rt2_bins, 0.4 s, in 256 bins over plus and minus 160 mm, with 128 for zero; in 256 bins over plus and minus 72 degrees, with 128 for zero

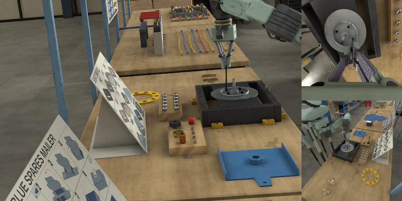R 563 -62 180, -3 -1 -100, 94 -34 -3, 4. Base. Camera 797 1758 614, 4 -96 -29, -100 -1 -9

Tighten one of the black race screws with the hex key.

0 128 128 124 128 128 128 255 128 128 128
